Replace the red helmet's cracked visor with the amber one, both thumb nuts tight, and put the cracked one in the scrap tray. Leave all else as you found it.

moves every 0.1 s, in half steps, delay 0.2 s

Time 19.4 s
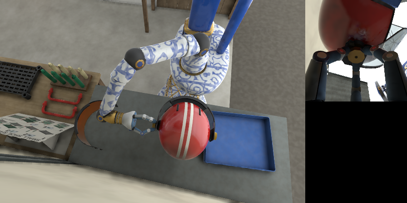C569 R492699301598500480519481596030t500477646i520512646m480511646e476651361

R498500501405502520500i468480476m533481475e485514528
R498500501391502522500i469480477
R498500501388502521500t500525486
R498500501386502522500
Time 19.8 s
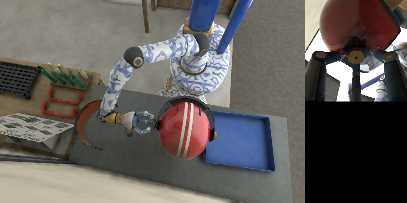C569 R493699301598500481518542589027t500479645i518512645m481511645e474653365

R498498501387502524500e485522529
R498498501389502523500
R498498501388500521500
R498498501388500521500
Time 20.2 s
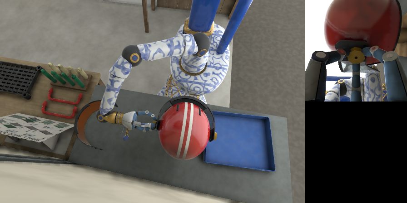C569 R493699301598500481506595529027t500479645i518512645m481511645e471657371

R498498501386502522500e488532526
R498498501386502522500i470479477
R498498501388500521500
R498498501388500521500e493540521
